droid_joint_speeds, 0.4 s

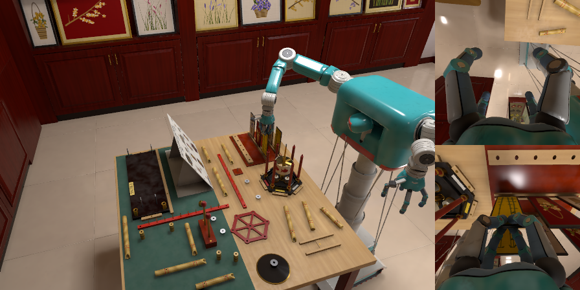R joints 84 83 -102 114 -87 63 7, 395 -385 169, 0 0 -100, -79 -62 0, 5, tips 0 -10 122, 10 0 122, 0 9 123, -9 0 122. L joints 97 106 -85 128 -69 88 -7, 315 403 343, -1 -1 -100, 67 -74 0, 106, tips 0 60 123, 59 0 123, 0 -60 124, -60 0 123. Torso joints 527. Base. Camera 1228 865 1178, -31 -74 -59, -92 40 -2

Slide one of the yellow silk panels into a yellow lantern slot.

[0.06, 0.05, 0.04, 0.02, 0.06, 0.08, -0.02, 1.00, 0.000, 0.000, 0.000, 0.000, 0.000, 0.000, 0.000, 0.000, 0.000, 0.000, 0.000, 0.000, 0.00, 0.00, 0.00, 0.00, 0.00, 0.00, 0.00, 0.16, 0.000, 0.000, 0.000, 0.000, 0.000, 0.000, 0.000, 0.000, 0.000, 0.000, 0.000, 0.000, 0.000, 0.000, 0.000, 0.000]
